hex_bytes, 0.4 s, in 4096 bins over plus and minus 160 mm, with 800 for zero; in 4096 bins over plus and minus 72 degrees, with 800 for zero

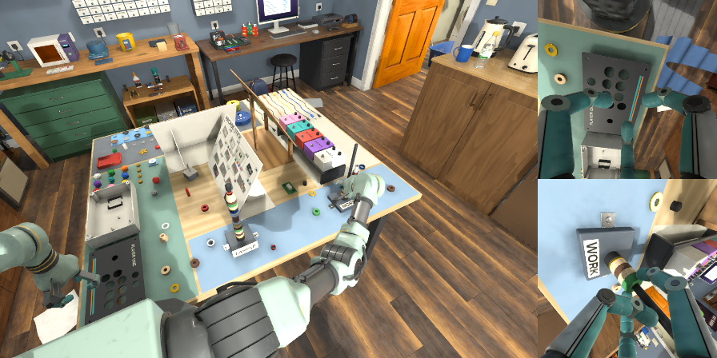R 280 763 704, 0 75 66, -1 -66 75, 36, tips 0 29 102, 23 10 148, -21 11 148. L -574 697 295, 0 100 -1, -42 -1 -91, 44, tips 0 30 133, 26 -15 133, -26 -15 132. Base. Camera 857, -4 70 71, 100 5 0

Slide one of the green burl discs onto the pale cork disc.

800800800800800800B4780080080088E82980A78C823805800800800800800800AFB800800800800800800800800800800800800
